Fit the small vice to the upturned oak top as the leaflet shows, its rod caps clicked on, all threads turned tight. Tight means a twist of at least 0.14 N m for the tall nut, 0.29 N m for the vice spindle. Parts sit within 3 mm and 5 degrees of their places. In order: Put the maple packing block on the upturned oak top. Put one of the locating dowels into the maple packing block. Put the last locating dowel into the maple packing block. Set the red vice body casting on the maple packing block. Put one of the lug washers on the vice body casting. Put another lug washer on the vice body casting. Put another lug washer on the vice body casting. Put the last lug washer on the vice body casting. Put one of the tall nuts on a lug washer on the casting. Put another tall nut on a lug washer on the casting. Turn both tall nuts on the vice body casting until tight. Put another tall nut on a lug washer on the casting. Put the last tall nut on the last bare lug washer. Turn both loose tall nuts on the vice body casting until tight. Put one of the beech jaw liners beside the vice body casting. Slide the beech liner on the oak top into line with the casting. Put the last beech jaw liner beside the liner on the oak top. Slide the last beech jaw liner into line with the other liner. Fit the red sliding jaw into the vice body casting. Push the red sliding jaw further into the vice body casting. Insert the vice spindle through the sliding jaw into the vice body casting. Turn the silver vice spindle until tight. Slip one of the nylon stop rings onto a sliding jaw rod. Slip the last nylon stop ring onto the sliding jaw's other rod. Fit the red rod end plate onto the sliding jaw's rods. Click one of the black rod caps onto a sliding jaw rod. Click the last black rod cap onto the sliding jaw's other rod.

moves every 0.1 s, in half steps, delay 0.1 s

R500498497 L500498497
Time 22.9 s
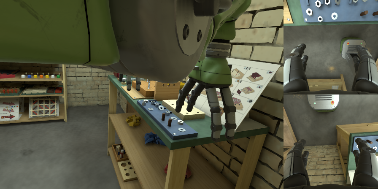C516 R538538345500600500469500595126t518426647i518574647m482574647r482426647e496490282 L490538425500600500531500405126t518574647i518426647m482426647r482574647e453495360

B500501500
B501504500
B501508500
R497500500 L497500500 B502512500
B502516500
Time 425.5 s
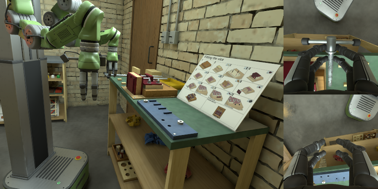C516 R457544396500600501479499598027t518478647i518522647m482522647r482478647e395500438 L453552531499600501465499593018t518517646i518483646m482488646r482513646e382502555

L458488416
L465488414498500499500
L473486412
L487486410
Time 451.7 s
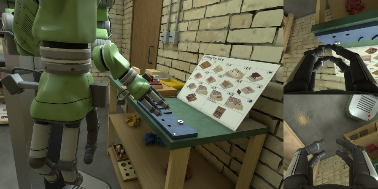C516 R475544306500600501507499600027t518478647i518522647m482522647r482478647e427499364 L522550390576564508496493600000t518508646i518495646m482491646r482505645e453509459

L491498556560526510500t500519500i500479501m500485501r500519501
L489498562566528512500m500487501r500516501
L489496562568528513500t500507500i500490500
L489498562568528516500t500501500
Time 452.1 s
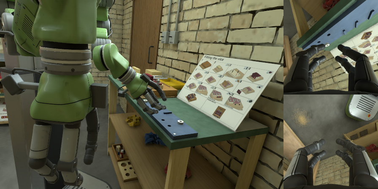C516 R475544306500600501507499600027t518478647i518522647m482522647r482478647e427499364 L520550401575563521517452586035t518526646i518476647m482477647r482522647e452508462

L489498562568526519500
L489498562566526522500i500500499
L489496562566526522500i500501500
L489498562566524525500
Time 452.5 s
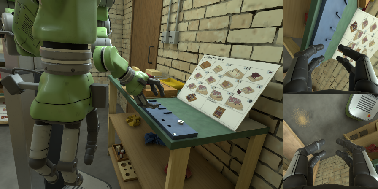C516 R475545306500600501507499600027t518478647i518522647m482522647r482478647e427499364 L518549414572559535540422549037t518526646i518474647m482475647r482525647e451507466

L489498562565524526500t500499501i500501500
L489498562564522528500
L489498562565522531500
L489498562565520533500t500499500
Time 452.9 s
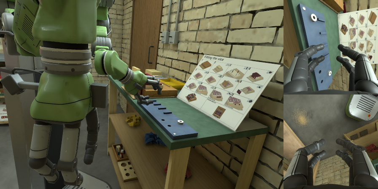C516 R475544306500600501507499600027t518478647i518522647m482522647r482478647e427499364 L515549429569551551563422494035t518526647i518475647m482475647r482525647e450506470

L488500563562520534500
L489500562561518535500
L489502562563516537500
L489504562561516538500
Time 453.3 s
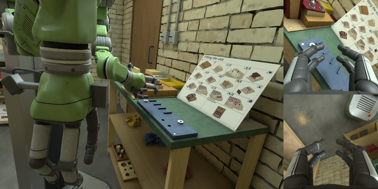C516 R475544306500600501507499600027t518478647i518522647m482522647r482478647e427499364 L514549441565544562575448459035t518525647i518475647m482475647r482525647e449506473

L489508559557514540500
L491516553549510534500
L492524544541508528500
L494526528526504519500
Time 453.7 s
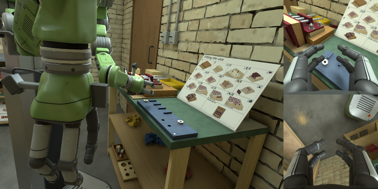C516 R475544306500600501507499600027t518478647i518522647m482522647r482478647e427499364 L511552453561532572578494437034t518525647i518475647m482475647r482525647e448507477

L498524513511502508500
L499516504
L499506502500500500500
hold
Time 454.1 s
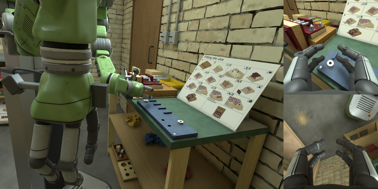C516 R475544306500600501507499600027t518478647i518522647m482522647r482478647e427499364 L511555455560531573577500436034t518525647i518475647m482475647r482525647e448508476

hold
L499514502
L497530500
L497532500
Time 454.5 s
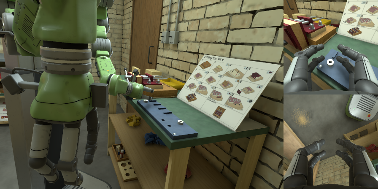C516 R475544307500600501507499600027t518478647i518522647m482522647r482478647e427499364 L511558455560531574577500437034t518525647i518475647m482475647r482525647e449509475

L498524499
L499514502
hold
hold
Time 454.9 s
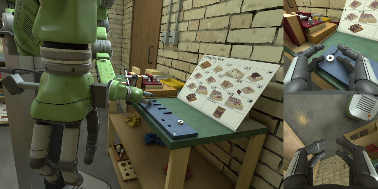C516 R475544306500600501507499600027t518478647i518522647m482522647r482478647e427499364 L511562454560531574577500437034t518525647i518475647m482475647r482525647e449510474

Lm500507501r500493501
Lm500508500r500490499
hold
Lm500503500r500497499
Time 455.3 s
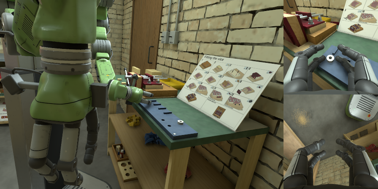C516 R475544306500600501507499600027t518478647i518522647m482522647r482478647e427499364 L511562455560531574577500437034t518525647i518475647m482479647r482517647e449510474

Lm500504500r500497500
Lm500504499r500497500
Lr500497500
Lr500497500
